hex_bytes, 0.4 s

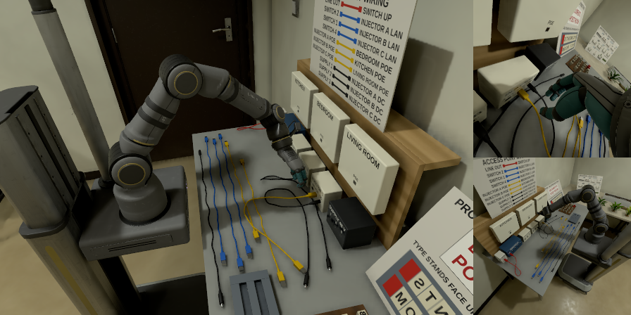R 150 603 712, 14 99 5, 32 1 -95, 23, tips 12 22 104, 20 57 106, 6 57 106. Base. Camera 1455, -4 58 82, 100 7 0

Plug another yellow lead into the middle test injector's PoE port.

71944B7A18AB7EA34CB768008008008008008008007F77F3800800800
